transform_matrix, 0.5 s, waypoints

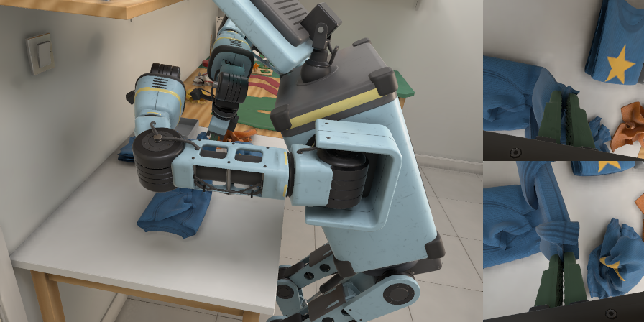R 377 -88 205, 26 -34 -90, -1 -94 35, 4. L 529 -85 202, 17 -33 -93, 0 -94 34, 7. Base. Camera 186 875 691, 9 -87 -49, -98 -15 9
right matrix: 0.966 -0.014 0.258 0.377 0.078 -0.936 -0.344 -0.088 0.246 0.352 -0.903 0.205; gripper: 0.004
left matrix: 0.986 -0.001 0.169 0.529 0.056 -0.942 -0.331 -0.085 0.160 0.336 -0.928 0.202; gripper: 0.007
base: 0.000 0.000 0.000

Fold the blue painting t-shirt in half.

right matrix: 0.966 -0.014 0.257 0.377 0.083 -0.929 -0.362 -0.046 0.244 0.371 -0.896 0.165; gripper: 0.000
left matrix: 0.985 -0.001 0.170 0.529 0.060 -0.932 -0.357 -0.042 0.159 0.362 -0.919 0.161
